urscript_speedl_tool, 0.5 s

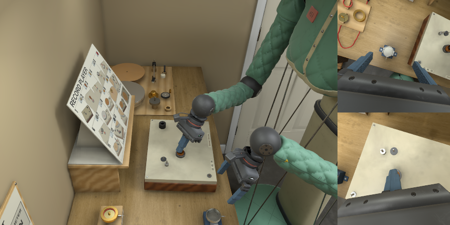R 77 861 855, -39 89 -24, -53 0 85, 0. L 219 783 619, -41 91 -5, -14 0 99, 110. Base. Camera 1790, 2 62 79, 100 -4 0

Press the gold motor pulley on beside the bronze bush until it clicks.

speedl(in_tool([0.005, -0.001, -0.022, 0.00, 0.00, 0.00]), a=5) # right
rq_move(255) # right
speedl(in_tool([-0.002, 0.001, -0.004, 0.00, 0.00, 0.00]), a=5) # left
rq_move(0) # left
set_base([0.000, 0.000, 0.000])
